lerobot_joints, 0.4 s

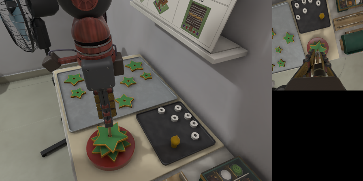R joints 11 11 26 94 0 45 0, 589 -110 157, 6 -1 -100, -20 -98 0, 20. Torso joints 233. Camera 518 -402 497, 34 68 -65, 91 -41 4
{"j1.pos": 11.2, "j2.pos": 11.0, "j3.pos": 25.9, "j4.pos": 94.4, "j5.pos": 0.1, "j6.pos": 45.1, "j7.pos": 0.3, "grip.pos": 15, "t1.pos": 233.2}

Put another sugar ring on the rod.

{"j1.pos": 11.4, "j2.pos": 13.6, "j3.pos": 28.8, "j4.pos": 94.9, "j5.pos": 0.2, "j6.pos": 38.6, "j7.pos": 0.1, "grip.pos": 24, "t1.pos": 233.3}
